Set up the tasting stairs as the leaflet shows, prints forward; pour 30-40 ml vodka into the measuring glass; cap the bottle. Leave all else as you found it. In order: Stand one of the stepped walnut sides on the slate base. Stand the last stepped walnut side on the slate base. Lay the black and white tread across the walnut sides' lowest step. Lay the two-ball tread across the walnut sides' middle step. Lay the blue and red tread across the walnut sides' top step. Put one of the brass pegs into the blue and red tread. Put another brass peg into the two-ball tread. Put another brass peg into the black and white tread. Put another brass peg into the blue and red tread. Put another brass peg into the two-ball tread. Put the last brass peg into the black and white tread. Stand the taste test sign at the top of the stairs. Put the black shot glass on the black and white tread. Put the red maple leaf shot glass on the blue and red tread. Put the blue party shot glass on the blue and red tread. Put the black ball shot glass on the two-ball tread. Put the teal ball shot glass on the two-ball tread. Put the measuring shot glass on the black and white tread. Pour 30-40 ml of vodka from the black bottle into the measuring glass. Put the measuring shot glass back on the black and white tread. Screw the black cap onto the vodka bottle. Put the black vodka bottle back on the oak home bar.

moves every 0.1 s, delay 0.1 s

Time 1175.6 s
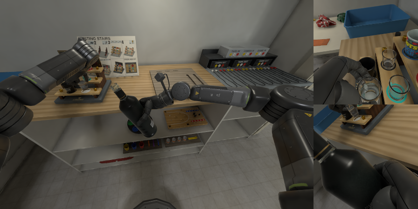C543 R478587321441553439443527578058t512512624i520584625m504585626r487589622l472599605e595550304 L396575375483587547594500535039t515481624i524426625m506428625r489457556l478458551e408546286 E491534

L500503496500500502500
L500504497
L500504498
L500504498
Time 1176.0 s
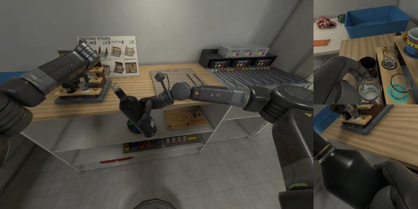C543 R478587321441553439443527578058t512512624i520584625m504585626r487589622l472599605e595550304 L396577375481586547594501535039t515481624i524426625m506428625r489457556l478458551e407547286 E491534

L500504498
L500503498
L501503498
L501502498t503481496i498511498
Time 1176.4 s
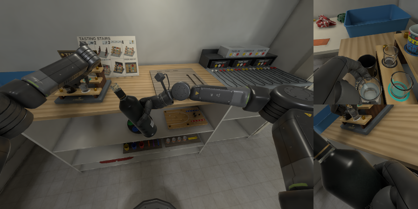C543 R478587321441553439443527578058t512512624i520584625m504585626r487589622l472599605e595550304 L396579375481587547594501535039t515481624i524426625m506428625r489457556l478458551e407548286 E491534

L500501499
L500500499
L501500498
hold
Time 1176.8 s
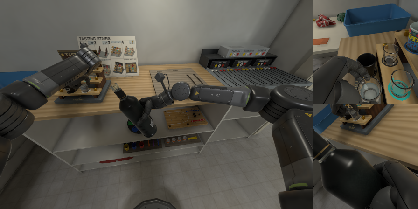C543 R478587321441553439443527578058t512512624i520584625m504585626r487589622l472599605e595550304 L396580375481587547594501535039t515481624i523426625m506428625r489457556l478458551e407549286 E491534

L500499498
hold
hold
Lt501486497i499508499m500505499
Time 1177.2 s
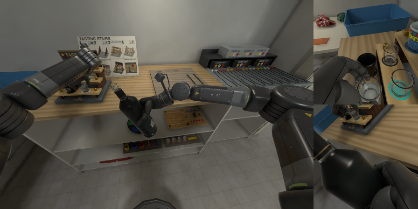C543 R478587321441553439443527578058t512512624i520584625m504585626r487589622l472599605e594550304 L396580375481586547594501535039t516481624i523426625m506428625r489457556l478458551e407549286 E491534

Lt500495500i500503500m500502500
Lt500501500i500499500m500499500
Lt500502500i500499500m500499500
Lt500502500i500498500m500498500
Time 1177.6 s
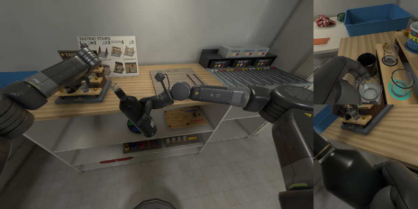C543 R478587321441553439443527578058t512512624i520584625m504585626r487589622l472599605e594550304 L396580375481586547594501535041t516482625i523425626m506428625r489457556l478458551e406549286 E491534

Lt500502500i500498500m500497500
Lt500505500i500495500m500493500r500501501l500501501
Lt500507500i500492500m500490500r500500503
Lt499506500r500501504l501502505
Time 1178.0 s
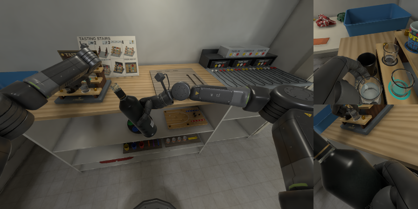C543 R478587321441553439443527578058t512512624i520584625m504585626r487589622l472599605e595550304 L396581375481587547594501535047t516485625i523422626m506424625r489457556l478459551e407549286 E491534

Lr501503504l501501504
Lr500502506l501502504
Ll501500504
hold
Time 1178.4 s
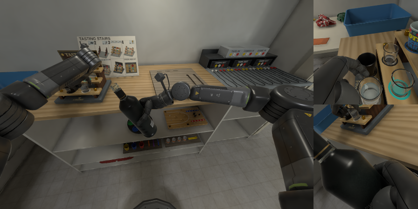C543 R478587321441553439443527578058t512512624i520584625m504585626r487589622l472599605e594550304 L396581375481587547594501535060t515491625i523416626m506416625r490459561l478461555e407549286 E491534

Lr500500502l500500503
L500497498r500500502
L500494498l500500501
L501490499
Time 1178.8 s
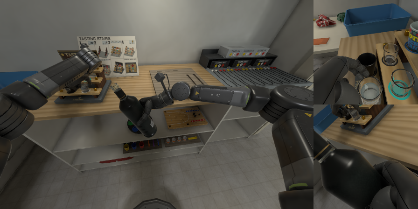C543 R478587321441553439443527578058t512512624i520584625m504585626r487589622l472599605e594550304 L396580375481587547594501535060t515491624i523416626m506416625r490460565l478461559e406549286 E491534

L501480499e506488501
L501472498
L500478498
hold
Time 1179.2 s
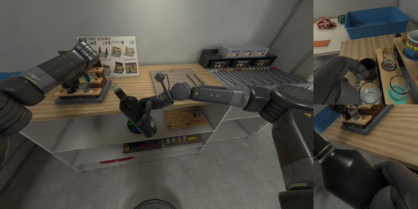C543 R478587321441553439443526578058t512512624i520584625m504585626r487589622l472599605e594550304 L396574375481586547594501535060t515491624i523416626m506416625r490460566l478461560e408545286 E491534

L500499499
hold
R503494499501501499500 L500497496500501501500
R515480500502505496500 L501489485499504501500
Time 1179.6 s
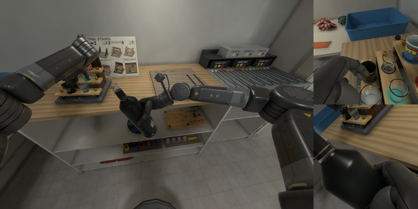C543 R478587322441553439443527578058t512512624i520584625m504585626r487589622l472599605e594551304 L396572375482587547594501535060t515491624i523416626m506416625r490460566l478461560e408544286 E491534

R528465501502509494500 L502481472497508501500
R535455501503511493500e524465478 L501476464496511502500
R537455501502511492500e523468476 L499478462495513502500e467490474
R536456502502511491500e521474476 L495482466494516502500
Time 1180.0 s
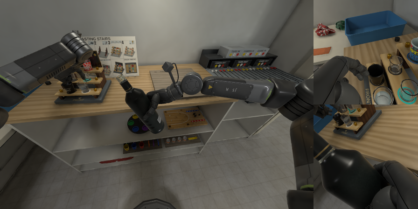C543 R487576322438558447454528584058t511512624i520584625m504585626r487589622l472599605e602541297 L396566365484588545597505525060t515491624i523416626m506416625r490460566l478461560e398542279 E491534

R535456503502511491500e517476477 L491485471493518502500
R535457503502511492500e515478477 L487490475492520502500
R532459502502510492500e512482480 L485492478492520502500
R522473501e507490488 L483495480492519503500
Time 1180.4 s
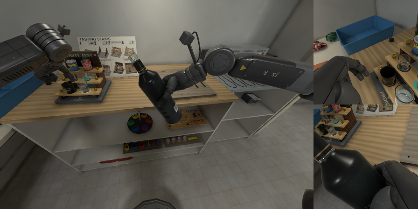C543 R500562324437565457469530590058t511512624i520584625m504585626r487589622l472599605e611531288 L394560355491591541600509503060t515491624i523416626m506416625r490460566l478461560e385539267 E491534

R508487500501502497500e501494496 L483495483493519503500
Re499497500 L482497485493519503500
L482498486493520502500
L482498485493520502500
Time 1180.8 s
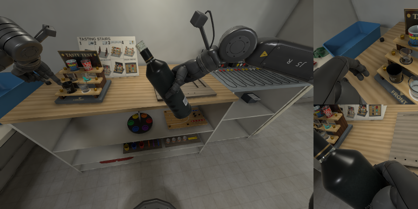C543 R507554325437569463478530593058t512512624i520584625m504585626r487589622l472599605e613528284 L387559346498595531595512471060t515491624i523416626m506416625r490460566l478461560e377540256 E491534

R501496499500500499500 L482497485493519503500
L483497485493519503500
L483497486493520503500
L483498486493519503500
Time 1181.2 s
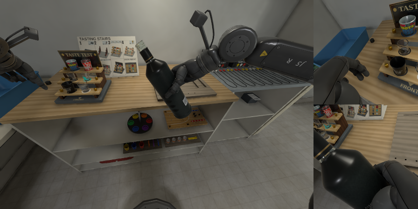C543 R507554325438569463478530593058t512512624i520584625m504585626r487589622l472599605e613528284 L379558340502598520582510444060t515491624i523416626m506416625r490460566l478461560e372541247 E491534

L482498485493519503500
L483498485493519503500
L483498485493520503500
L483498486493520503500
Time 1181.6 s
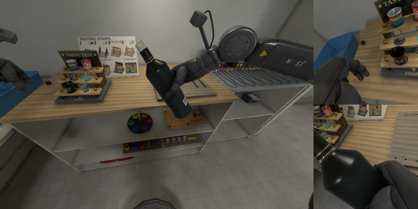C543 R507554325438569463478530593058t512512624i520584625m504585626r487589622l472599605e613528284 L372558334502600510563506423060t515491624i523416626m506416625r490460566l478461560e369543239 E491534

L485498487493518503500
L491498491496511502500
hold
L500499498500501500500
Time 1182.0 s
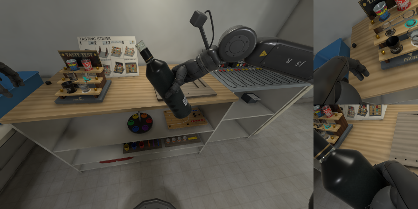C543 R507554325438569463478530593058t512512624i520584625m504585626r487589622l472599605e613528285 L366558329500600500544500410060t515491624i523416626m506416625r490460566l478461560e368544236 E491534

hold
hold
L501498499
B505503500
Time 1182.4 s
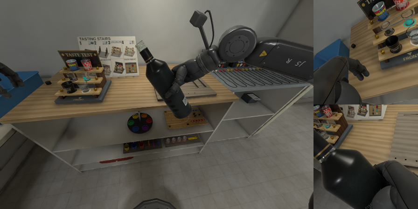C543 R507554325438569463478530593058t512512624i520584625m504585626r487589622l472599605e613528285 L366558329500600500542500409060t515491624i523416626m506416625r490460566l478461560e368544236 E491534

B514509500
B524517501
B532523501
B540528501
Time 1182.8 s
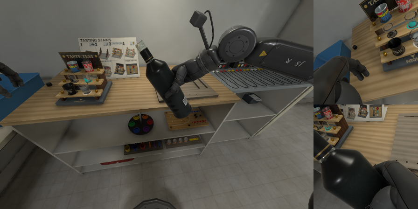C543 R507553326437568463478530593058t512512624i520584625m504585626r487589622l472599605e611528286 L366557330500600501542501409060t515491624i523416626m506416625r490460566l478461560e366544238 E491534

R499497501 B547532501
B552536501
B555538501
B555538502
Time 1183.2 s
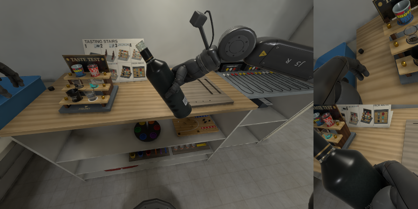C543 R507554326437569463478530593058t512512624i520584625m504585626r487589622l472599605e612528285 L366558329500600500542500409060t515491624i523416626m506416625r490460566l478461560e367544237 E491534

B554537502
B552536501
B547533501
B542529501
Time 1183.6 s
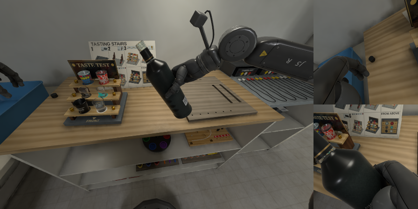C543 R507554325438569463478530593058t512512624i520584625m504585626r487589622l472599605e613528284 L366559329500600500542500409060t515491624i523416626m506416625r490460566l478461560e368544236 E491534

B533523501
B526517501
B516511501
hold
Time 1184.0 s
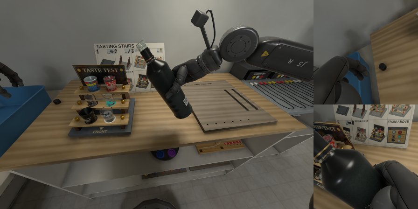C543 R508554325438569463478530593058t512512624i520584625m504585626r487589622l472599605e613528284 L366558329500600500542500409060t515491624i523416626m506416625r490460566l478461560e368544236 E491534

hold
B500500500
E510492
E535474
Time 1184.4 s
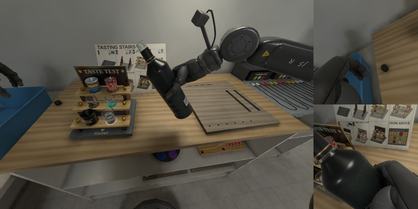C543 R507553325437569463478530593058t512512624i520584625m504585626r487589622l472599605e613528284 L366557329500600501542501409060t515491624i523416626m506416625r490460566l478461560e367544236 E491534

E564452
E582438
E579440
E556458
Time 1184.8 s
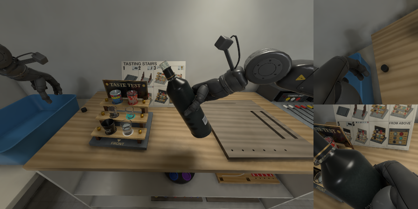C534 R527557321431569476497530595058t512512624i520584625m504585626r487589622l472599605e622532259 L390562353500600500523500403060t515491624i523416626m506416625r490460566l478461560e373547261 E503526

hold
hold
hold
hold
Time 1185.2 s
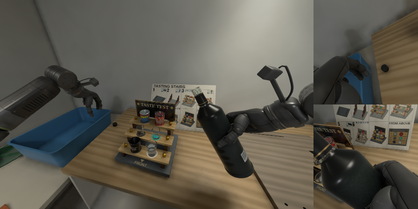C526 R545561313428569490515530594058t512512624i520584625m504585626r487589622l472599605e626535235 L416565371500600500504500400060t515491624i523416626m506416625r490460566l478461560e382551285 E514517

hold
hold
L502512513t500498500i500501500m500502500
L505525527t500495500i500504500m500505500
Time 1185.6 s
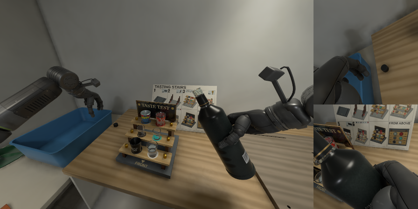C526 R545561313428569490516530594058t512512624i520584625m504585626r487589622l472599605e626535235 L416565371500600500503500400060t515491624i523416626m506416625r490460566l478461560e382551285 E514517

L507533535m500505500
L506532535t500495500i500504500m500505500
L505532534t500496500i500505500
L505531533i500502500
